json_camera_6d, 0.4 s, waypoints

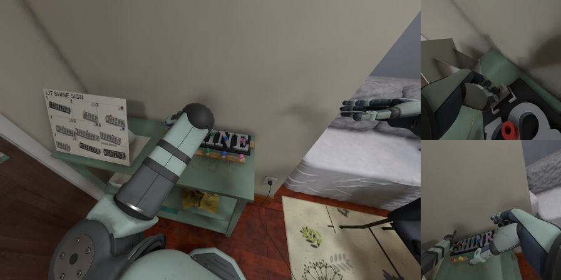R 304 -63 298, -85 -9 51, 50 -42 76, 81, tips 13 -10 103, 18 89 104, 3 90 105, -11 90 102. L -204 -72 773, -20 51 83, 96 27 6, 7, tips 12 -32 102, 18 -44 102, 4 -59 107, -8 -37 46. Base. Camera 558, 0 -69 -72
{"right": {"position": [0.304, -0.063, 0.298], "rotation": [-0.148, -0.904, -0.402, 0.498, -0.419, 0.759], "gripper": 0.081, "thumb": [0.013, -0.010, 0.103], "index": [0.018, 0.089, 0.104], "middle": [0.003, 0.090, 0.105], "ring": [-0.011, 0.090, 0.102]}, "left": {"position": [-0.204, -0.072, 0.773], "rotation": [0.192, -0.814, 0.548, 0.961, 0.270, 0.064], "gripper": 0.007, "thumb": [0.012, -0.032, 0.102], "index": [0.018, -0.044, 0.102], "middle": [0.004, -0.059, 0.107], "ring": [-0.008, -0.037, 0.046]}, "base": [0.000, 0.000, 0.000]}

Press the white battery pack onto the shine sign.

{"right": {"position": [0.304, -0.063, 0.298], "rotation": [-0.148, -0.904, -0.402, 0.498, -0.419, 0.759], "gripper": 0.081, "thumb": [0.013, -0.010, 0.103], "index": [0.018, 0.089, 0.104], "middle": [0.003, 0.090, 0.105], "ring": [-0.011, 0.090, 0.102]}, "left": {"position": [-0.202, -0.071, 0.777], "rotation": [0.224, -0.800, 0.556, 0.952, 0.301, 0.050], "gripper": 0.000, "thumb": [0.014, -0.045, 0.097], "index": [0.018, -0.044, 0.102], "middle": [0.004, -0.044, 0.100], "ring": [-0.008, -0.036, 0.047]}, "base": [0.000, 0.000, 0.000]}
